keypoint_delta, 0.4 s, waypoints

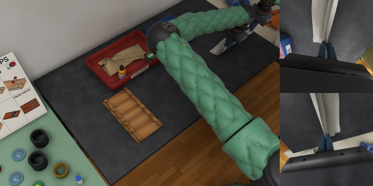R 582 1019 1164, -8 99 11, -62 -14 77, 2. L 437 1018 1038, -9 99 12, 62 14 -77, 8. Base. Camera 1091, 0 81 59, 100 0 0

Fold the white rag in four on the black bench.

R518521477485497519490495512 L518520478483497521492496509
